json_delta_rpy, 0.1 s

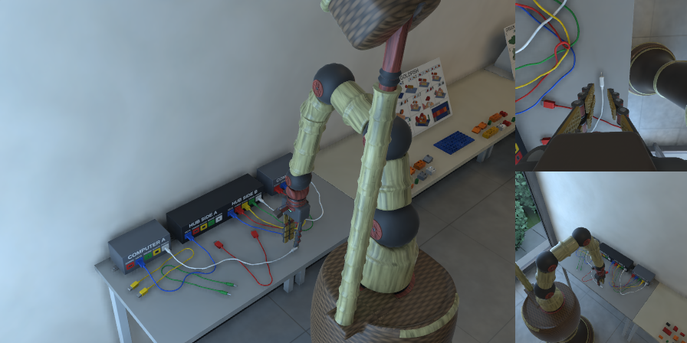R 459 -38 65, 1 1 -100, -99 -10 -1, 27. Base. Camera -592 879 1423, 65 -46 -61, -57 -82 3

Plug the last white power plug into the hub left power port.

{"arm": {"position": {"x": 0.0, "y": 0.5, "z": 0.0}}}
